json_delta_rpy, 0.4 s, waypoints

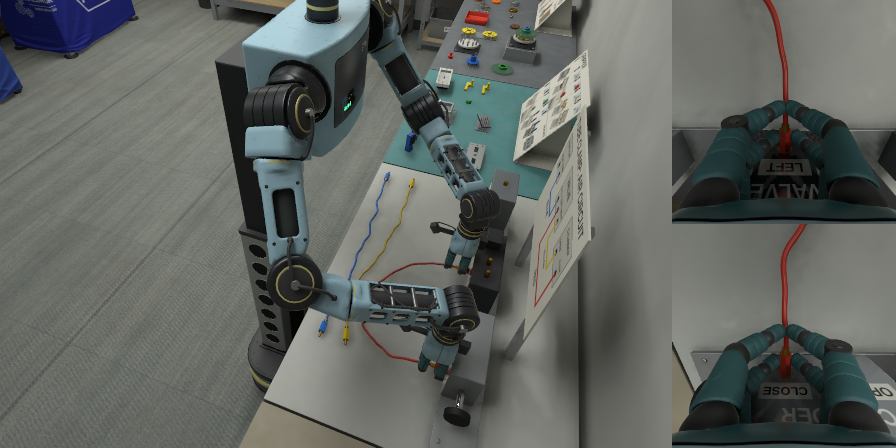R 432 -303 58, -5 -1 -100, -1 100 -1, 0, tips 19 -5 132, 19 9 132, -19 14 130, -19 -11 130. L 432 -7 58, -5 0 -100, 0 100 0, 0, tips 19 7 131, 19 -5 131, -19 -11 130, -19 14 131. Base. Camera 383 -790 949, -24 65 -72, 93 36 2

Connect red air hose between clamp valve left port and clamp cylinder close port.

{"right": {"position": {"x": -2.2, "y": -0.1, "z": 0.4}, "rotation": {"roll": 0.0, "pitch": -0.1, "yaw": 0.0}, "grip": 0.25, "thumb": {"thumb_x": 0.0, "thumb_y": -17.6, "thumb_z": -0.4}, "index": {"index_x": 0.0, "index_y": 13.7, "index_z": 0.0}, "middle": {"middle_x": 0.0, "middle_y": 8.5, "middle_z": 0.8}, "ring": {"ring_x": 0.0, "ring_y": -11.3, "ring_z": 0.9}}, "left": {"position": {"x": -2.6, "y": 0.5, "z": 0.6}, "grip": 0.25, "thumb": {"thumb_x": 0.0, "thumb_y": 16.3, "thumb_z": -0.2}, "index": {"index_x": 0.0, "index_y": -18.1, "index_z": -1.0}, "middle": {"middle_x": 0.0, "middle_y": -11.2, "middle_z": 1.0}, "ring": {"ring_x": 0.0, "ring_y": 8.6, "ring_z": 0.0}}, "base": {"forward": -0.3, "left": 0.0, "turn_left": 0.0}}
